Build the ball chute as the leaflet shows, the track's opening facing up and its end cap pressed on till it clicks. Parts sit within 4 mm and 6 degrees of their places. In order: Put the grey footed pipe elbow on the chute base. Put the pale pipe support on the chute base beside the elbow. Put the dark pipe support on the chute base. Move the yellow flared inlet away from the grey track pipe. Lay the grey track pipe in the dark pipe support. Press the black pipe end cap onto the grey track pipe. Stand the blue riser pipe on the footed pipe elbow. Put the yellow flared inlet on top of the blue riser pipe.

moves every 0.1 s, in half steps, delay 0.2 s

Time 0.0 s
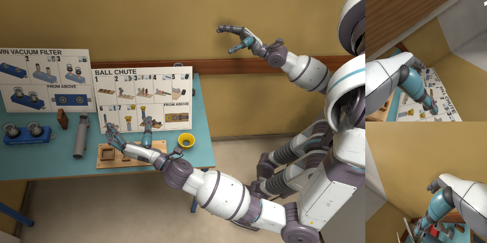C554 R559678495403497474474487596119t521486652i530630654m506630655e720712440 L463691382467495594594507533119t521513652i530370654m506370654e610720304

hold
R500500500497500495500 L505498509496502502500t500497501i500503501m500504500
R501500497494502488500 L512494523489506505500t500493501i500507501m500507500
R500502496493502481500 L516484537482510509500t500490501i500510501m500510500
R500506496490498476500 L524472546477514512500t500489500i500511500m500511500
R499512494487494471500 L531458556473516514500t500490500i500510500m500511500
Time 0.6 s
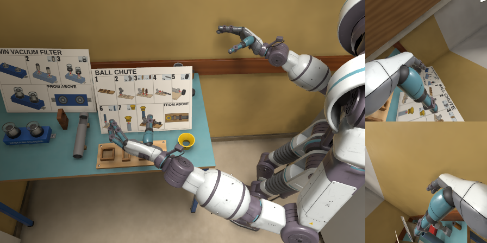C554 R559679494403504475474493596119t521486652i530630654m506630655e719712439 L465690386471501596595513528109t522507653i530378655m506376654e609720302

R499520489488490468500 L536446565472516515500t500490500i500510500m500511500
R497530486485488467500 L539438568470516516500t500494500i500510500m500511500
R498534483484484468500 L539436568471516517500t500494500i500504500m500505500
R500536478485480472500 L538436566471516517500t500495500i500504500m500504500
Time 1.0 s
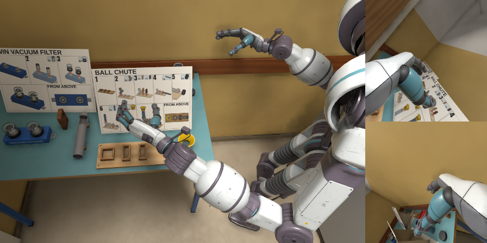C554 R559684491408522467469510594119t521486652i530630654m506630655e719711449 L473680399481518597595528513084t522495653i530391655m506390654e603720303

R502540472485478474500 L540436565469516518500t500495500i500501500m500501500
R503540467482474478500e517460599 L541436567470516520500t500488500i500507500m500504500
R508538462481472481500e519452603 L541440567472516519500t500499500i500499500m500501500
R512534458481470485500 L539446568472516519500i500499500
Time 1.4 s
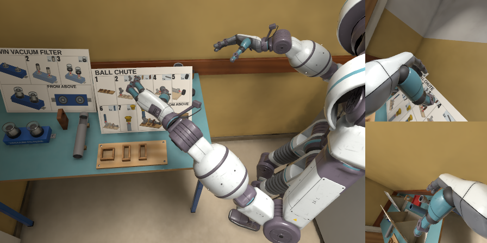C554 R559693485420532450458528586119t521486652i530630654m506630655e722705467 L482667414488537592590542495074t522489653i530395655m506394654e592718306

R518530452482468491500 L538452566472516519500i500498500
R524522445481466498500 L538454566470516520500e422476520
R531516442481466503500 L540460565470514520500e423474526
R536510443483466506500 L538466566472514519500e423472526
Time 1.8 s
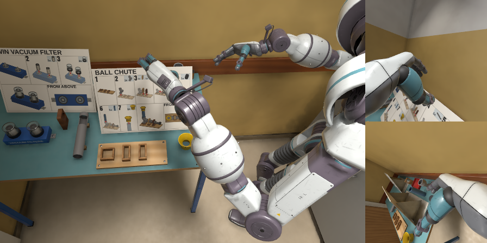C554 R564699473436529429442543569119t521486652i530630654m506630654e728694485 L491657428491555583582552475075t521490653i530394655m506395654e576714310

R541506441486466512500 L538476566472514519500e424470528
R544500441488468515500e520426566 L538480566471516522500e426468531
R547498442489468519500e517446543 L536488565472514521500
R547498442491470522500e518480504 L536494565472514519500
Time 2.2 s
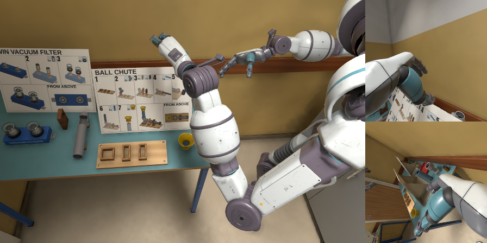C554 R573700459454516413424544548119t521486652i530630654m506630654e733678500 L500652442489570570569556455075t521490653i530395655m506395654e560708317

R549498446494470523500e519516463 L536502565470514520500
R550496448497472524500 L536508565471514522500
R550496448498472526500 L536516565472514521500
R546496449501472529500 L536522565472512521500
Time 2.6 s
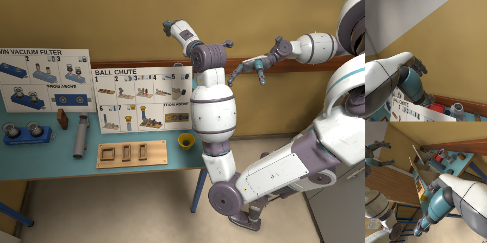C554 R584699447472507404410532529119t521486652i530630654m506630654e737679495 L507654455483582555555554437075t521490653i530395655m506395654e548702326

R544500455504474529500 L533532564472512519500
R543502458506474529500 L531542565470512520500
R540504459506476529500 L531548565471512522500
R535504464508476529500 L528558564471512522500
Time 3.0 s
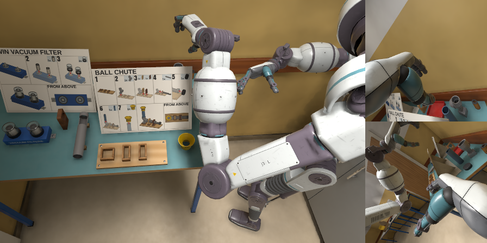C554 R595699436490506401401511510119t521486652i530630654m506630654e739685483 L514661468474588539540547421075t521490653i530395655m506395654e540697338

R535506467510478529500 L526564563472512521500
R529506469513480529500 L524572560472510521500
R526506471513480529500 L522580561471510522500
R522506477513482529500 L518588558471510522500
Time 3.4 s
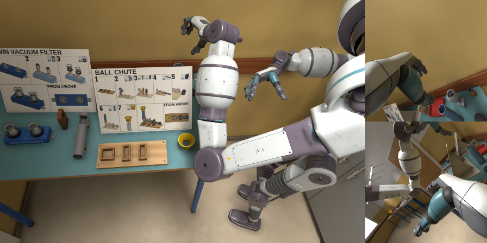C554 R603700428504513401401490494119t521486652i530630654m506630654e738689478 L520675481461589522527534410075t521490653i530395655m506395654e538694349

R516506483514484527500 L513592556471510522500
R511504486513486525500 L507594548472508519500
R508502489511488521500 L500592540473508518500e502492535
R505502493508492516500 L493582530477506516500e500490527
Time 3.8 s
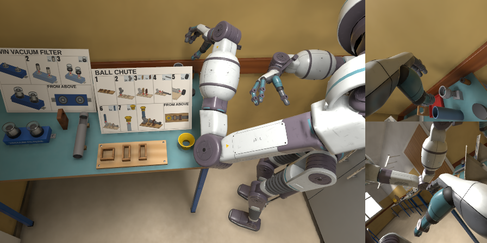C554 R607701423513525404406471480119t521486652i530630654m506630654e736692477 L522694492447585505516516403075t521490653i530395655m506395654e539693359

R503500496506494512500 L488568520480504515500
R501500497 L486552512486504512500
L485536506489502510500
L489520501494502505500
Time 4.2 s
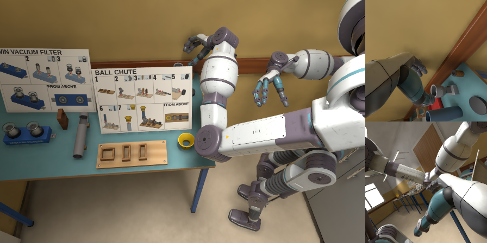C554 R608702422514531406410464475119t521486652i530630654m506630654e734693478 L520709497438578495512502401075t521490653i530395655m506395654e539691364

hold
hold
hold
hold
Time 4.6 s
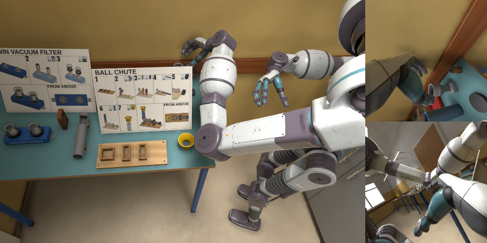C554 R608702422514531406410464475119t521486652i530630654m506630654e734693478 L518712497436576493511500401075t521490653i530395655m506395654e539691365

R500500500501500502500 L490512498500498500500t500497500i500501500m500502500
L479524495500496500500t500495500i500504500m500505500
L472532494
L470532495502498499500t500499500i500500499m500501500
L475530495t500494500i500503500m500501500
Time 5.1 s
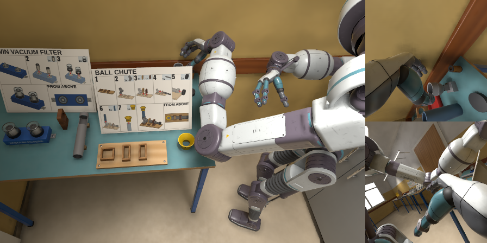C554 R608702422514531406410463474119t521486652i530630654m506630654e734693478 L515715496436576492513500401069t522487653i530397655m506397654e539692363

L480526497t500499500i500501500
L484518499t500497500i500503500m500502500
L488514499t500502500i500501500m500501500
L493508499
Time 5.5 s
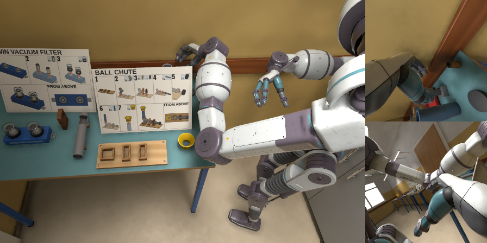C554 R608702422514531406410463474119t521486652i530630654m506630654e734693478 L510721495436577492513500401064t522483653i530399655m506399655e540693362

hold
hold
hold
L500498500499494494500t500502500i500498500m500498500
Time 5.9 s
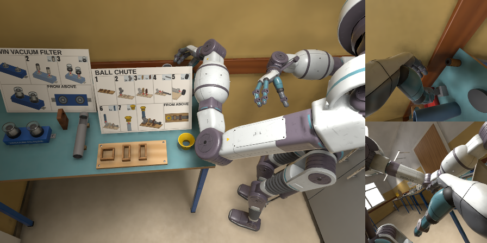C554 R608702422514531406410463474119t521486652i530630654m506630654e734693478 L509723495436577492513500401064t522485653i530400655m506400655e540693361

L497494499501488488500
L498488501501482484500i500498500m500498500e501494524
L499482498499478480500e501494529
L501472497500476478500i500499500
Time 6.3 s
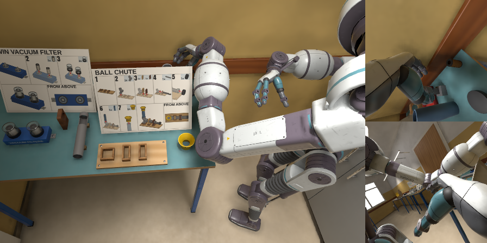C554 R608702422514531406410463474119t521486652i530630654m506630654e734693478 L509722495443581487521499402067t521486653i530398655m506398654e540692364

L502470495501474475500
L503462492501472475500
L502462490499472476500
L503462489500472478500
